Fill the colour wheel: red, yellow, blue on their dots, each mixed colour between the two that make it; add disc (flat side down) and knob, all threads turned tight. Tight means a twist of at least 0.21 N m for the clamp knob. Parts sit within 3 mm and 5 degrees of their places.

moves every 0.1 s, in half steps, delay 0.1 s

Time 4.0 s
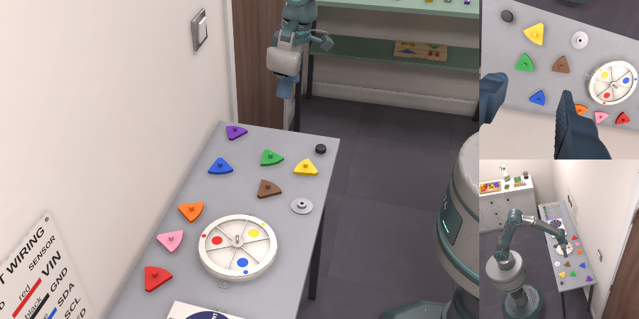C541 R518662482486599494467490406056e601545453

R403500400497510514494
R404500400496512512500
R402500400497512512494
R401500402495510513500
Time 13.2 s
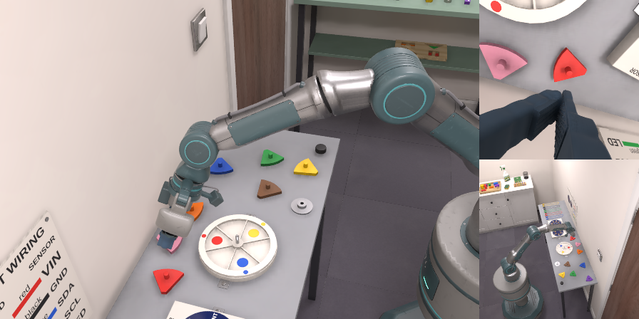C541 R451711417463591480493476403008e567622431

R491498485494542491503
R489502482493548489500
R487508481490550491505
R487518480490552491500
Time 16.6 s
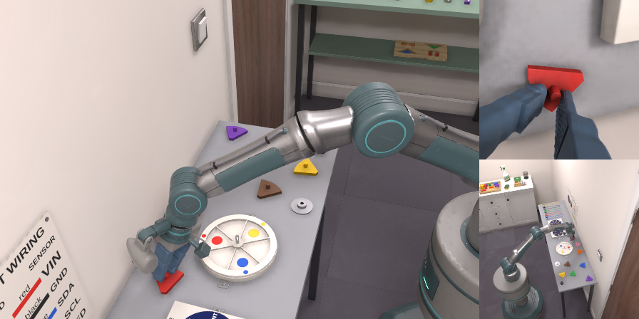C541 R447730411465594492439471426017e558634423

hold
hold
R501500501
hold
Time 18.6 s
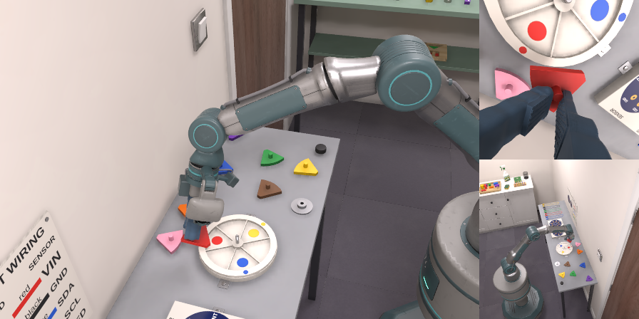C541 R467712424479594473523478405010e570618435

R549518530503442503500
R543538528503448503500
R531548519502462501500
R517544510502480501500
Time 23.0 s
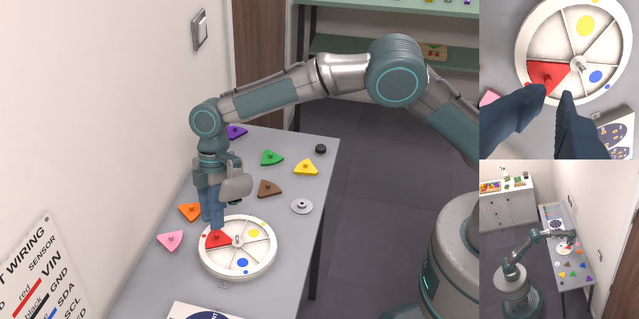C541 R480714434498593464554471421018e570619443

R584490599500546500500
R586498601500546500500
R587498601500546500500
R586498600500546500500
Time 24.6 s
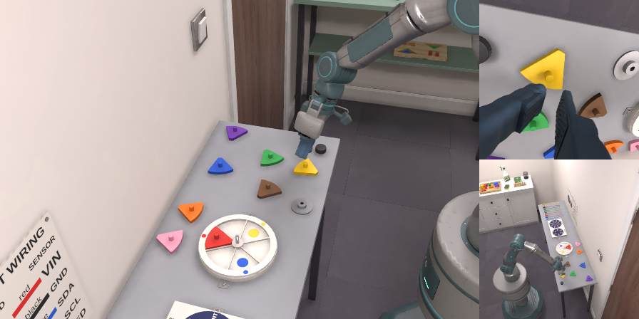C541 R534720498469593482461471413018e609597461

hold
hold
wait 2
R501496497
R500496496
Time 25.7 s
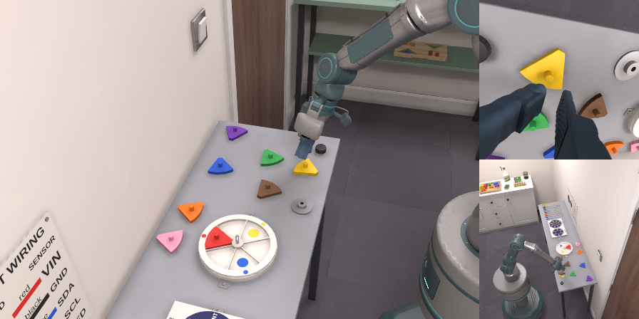C541 R534720497469593483461471412018e610597461

R500524500
R500530500
R500534500
R502530499
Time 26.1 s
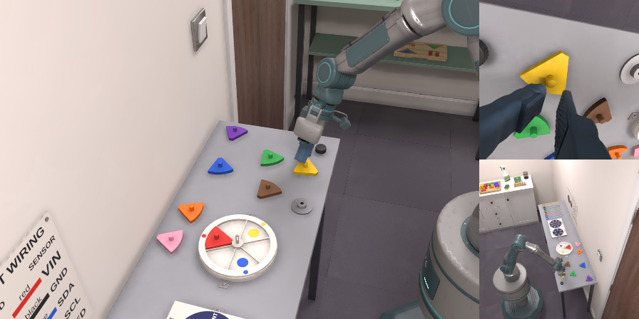C541 R534724498469593483461471412018e607598463

R501522497
R501514497
R501506497
hold
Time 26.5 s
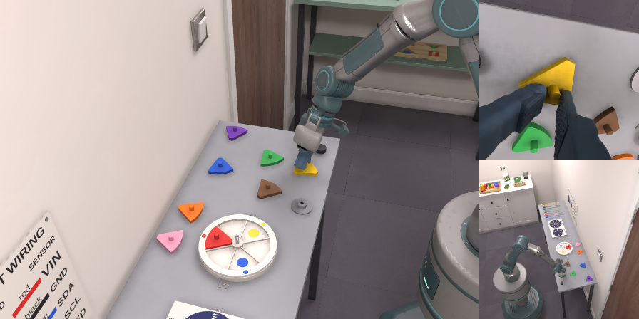C541 R534730498469593483461471412018e605600465

hold
R502500499500500500491
R502500499500500500491
R502500499500500500491
R501500497500500500488
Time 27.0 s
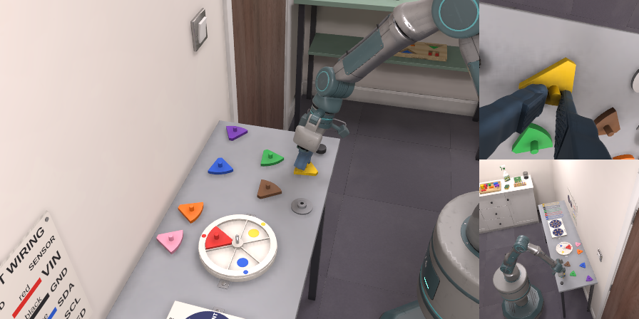C541 R534730498469594483461471412012e605600465

hold
hold
R501492497
R501478497
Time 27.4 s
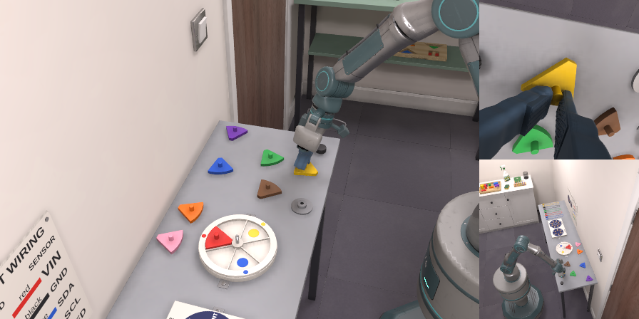C541 R534730498469594483461471412011e605600465

R501452497
R502426495500502500500
R493416483500514500500
R479426464501530502500
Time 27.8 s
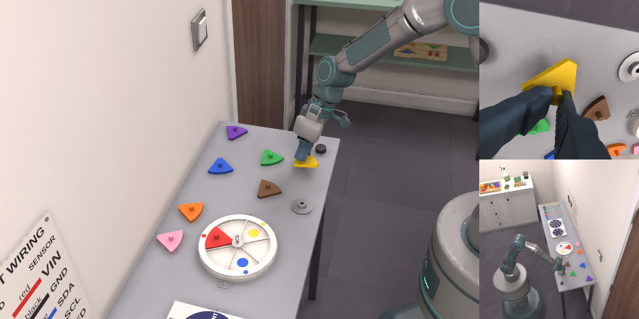C541 R533718497468594485458472414011e610596459

R468450447502542503500
R465476444502548503500
R467492447502546503500
R471498453501542501500
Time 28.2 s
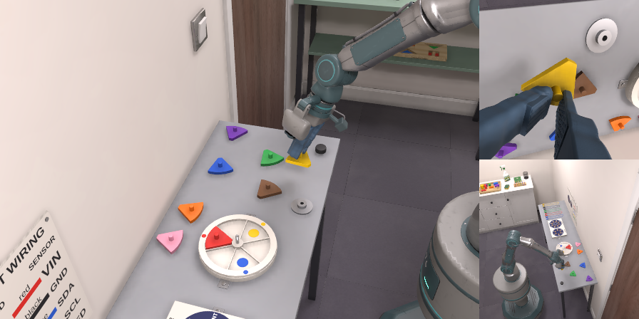C541 R527712487464593497434473430010e614592449

R474496457501536501500
R477496461500534503500
R479496463502530504500
R481496467501528503500
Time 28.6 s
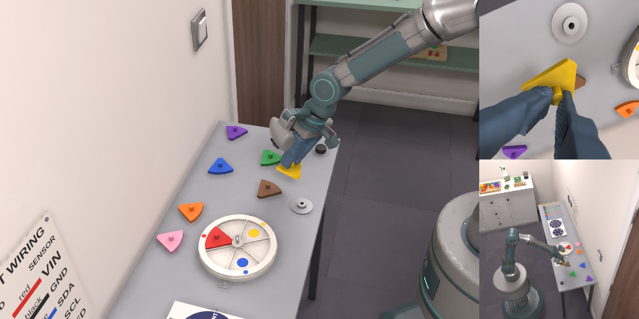C541 R522712480464593506421473445010e614592445

R483496468502528501500
R484498470502528501500
R483498469502528501500
R484498470502528501500
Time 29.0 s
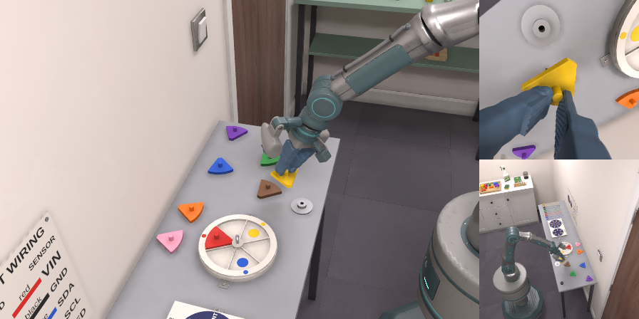C541 R518712473466593515411473463010e612592441

R483496469502528501500
R482496466502530501500
R480498461500532500500
R479500458500536500500
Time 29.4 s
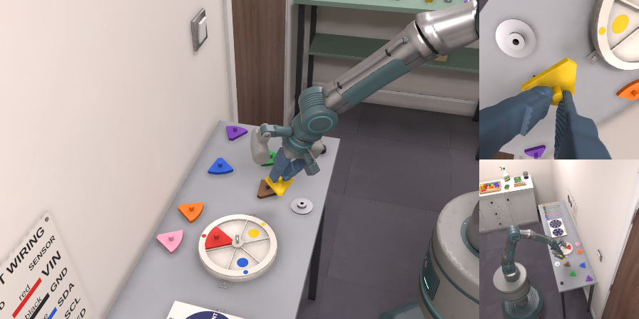C541 R514711466470592523405474481010e608593437

R475498455502540500500
R472496449504544500500
R468498439504552500500
R462500430502560498500
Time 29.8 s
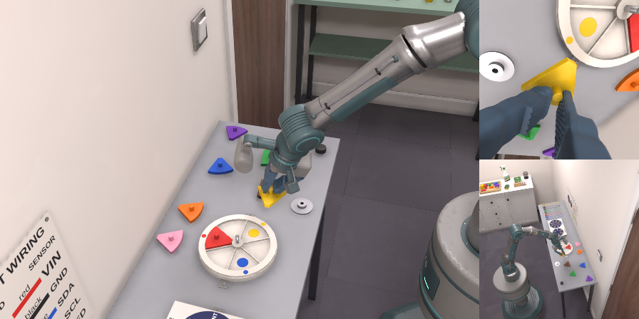C541 R508711456479592534404474510010e599596432

R461512430502562498500
R467536437501554497500
R478550455502538499500
R490546478502520499500
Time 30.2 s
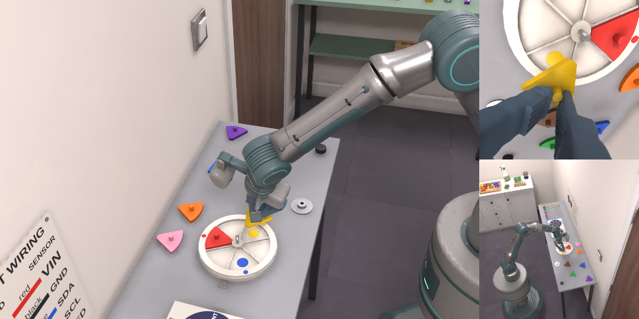C541 R501718444495591540414475544010e584606425

R500528496
R504512502
hold
R503498501498500501500
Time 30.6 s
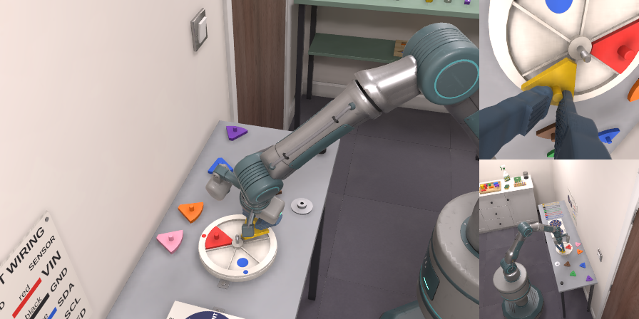C541 R501722443496591541415475547010e582608424

hold
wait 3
R502498503
hold
hold
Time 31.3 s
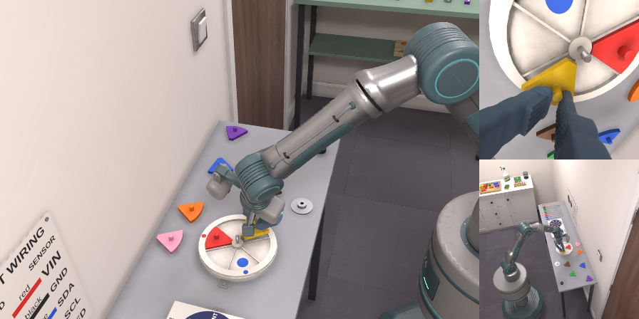C541 R501722443496591540415475547010e582608425

R501496502
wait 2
R504498502502504499500
R504500502502506499500
R502506503502508496500
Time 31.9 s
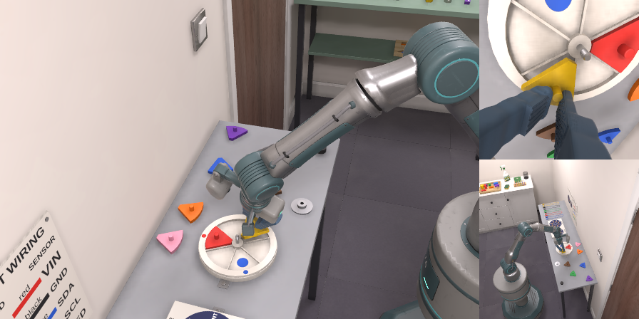C541 R501722444497591541416475548010e581608424

R502510503502506496500
R502512503
R503508500
R500504497
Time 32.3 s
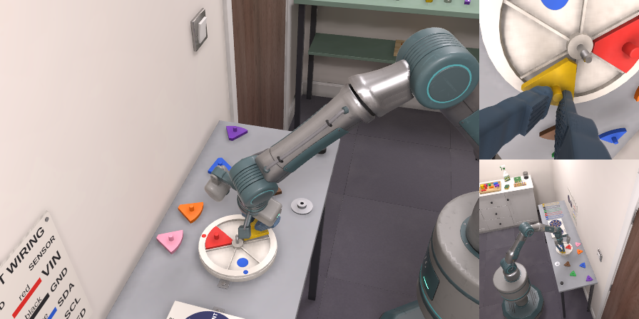C541 R501724444500591542417477550010e579610424

R496500495
R498498497498502501500
R500500500498502504500
R500502500493500508500
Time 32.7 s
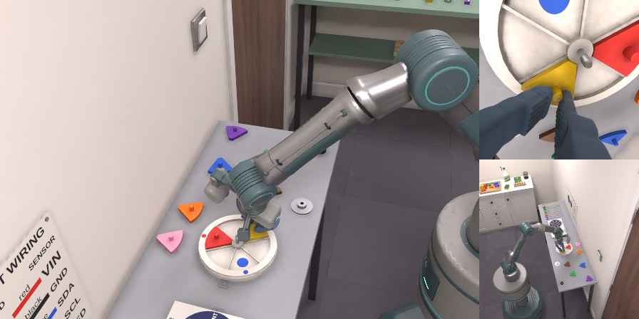C541 R500725443500591542417477551010e579610424

R501504502492500509500
R501504502490500510500
R501504502493500510500
R503504500493500508500
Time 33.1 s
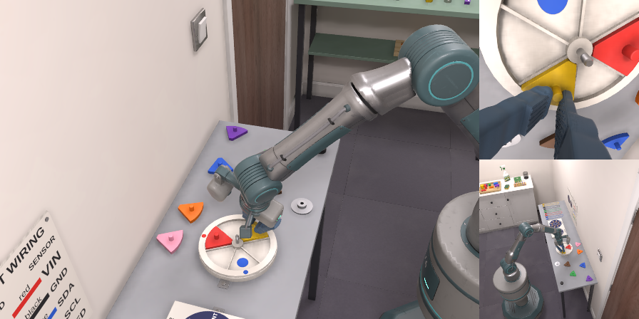C541 R500726444494593537419474552010e581608426

R501502502496500505500
hold
hold
R501500502500500500510
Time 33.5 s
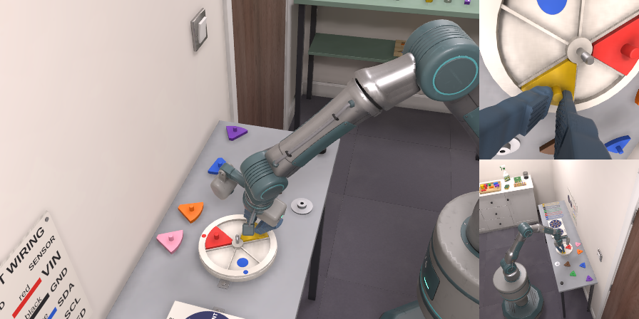C541 R500726444492593535420473553010e582608426

R501500502500500500507
hold
hold
hold
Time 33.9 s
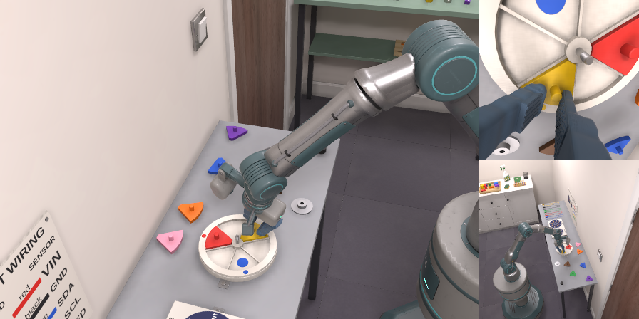C541 R500726444492594534420473553017e582608426

hold
R503484500
R501468502500498500500
R496438511500494500500
R491424524500486500500
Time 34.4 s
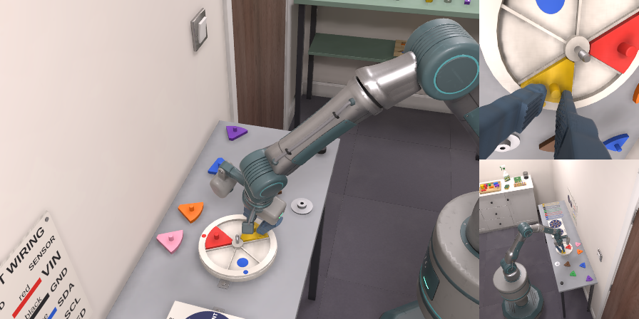C541 R500724444492593535419473553017e583607426

R481432549501470502500
R472458568500454503500
R466482579499446503500
R467492577500448500500
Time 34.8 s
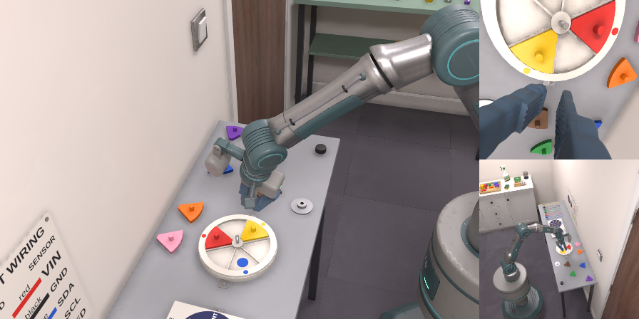C541 R496712452485593532411473536017e589602431

R471496569501450502500
R472496564501454502500
R477498559500456502500
R476498557500458502500
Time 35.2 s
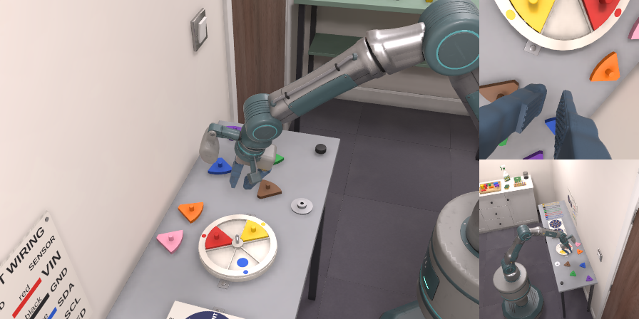C541 R489711468473594523404473500017e588603440

R478496555500460502500
R478496553500460502500
R478496552500460500500
R479498553500460500500
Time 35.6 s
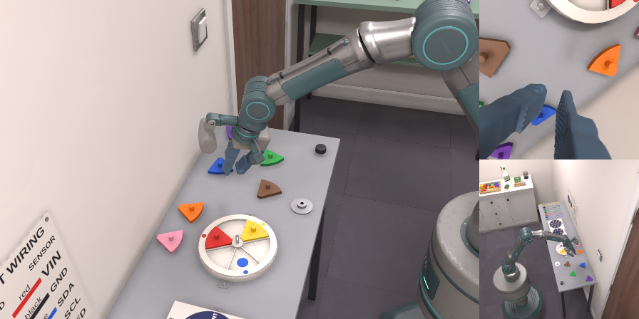C541 R484711479468594514408472474017e586606448

R478496554500460500500
R478498556500460500500
R476498559499456502500
R475502561501454503500
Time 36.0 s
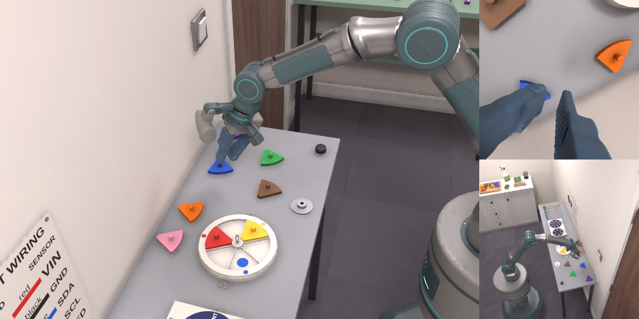C541 R480711488466594505417472452017e583609454

R477518559502456501500
R479536551500460500500
R486542533500474500500
R495534514
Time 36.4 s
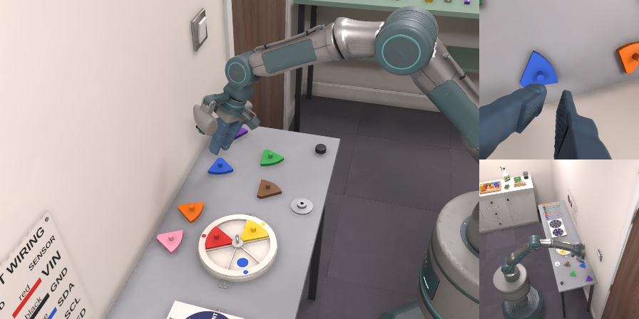C541 R475717501466594493437471428017e576621466

R501516499501498501500
hold
hold
R501498499
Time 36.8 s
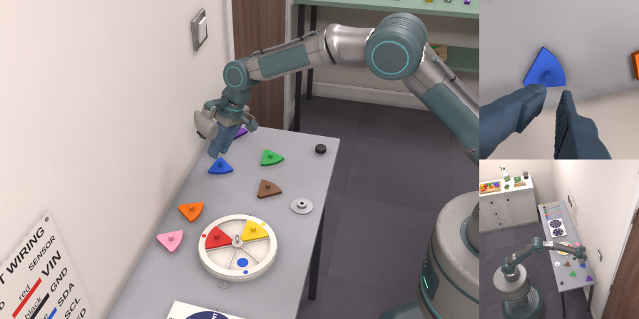C541 R474720502465594493438471427017e575622466

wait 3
R501496496
hold
R501496496
hold
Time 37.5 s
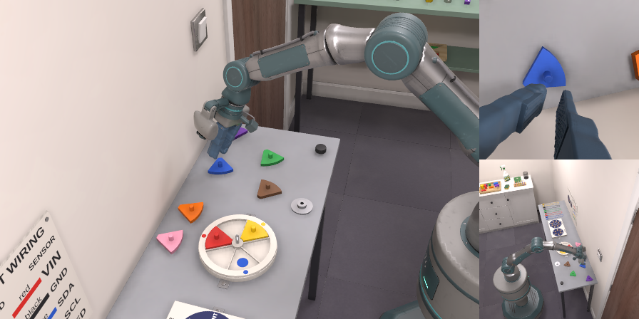C541 R474720502465594493438472427017e575622466

hold
R501504499
R503512500
R501524501
R501530504
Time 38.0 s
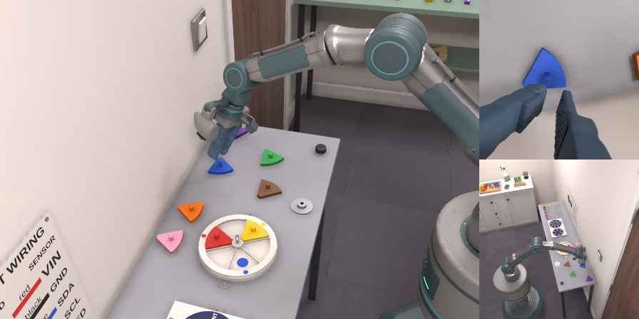C541 R474722502466594493438472427017e575623467

R501532501
R503528500
R501520499
R501514499
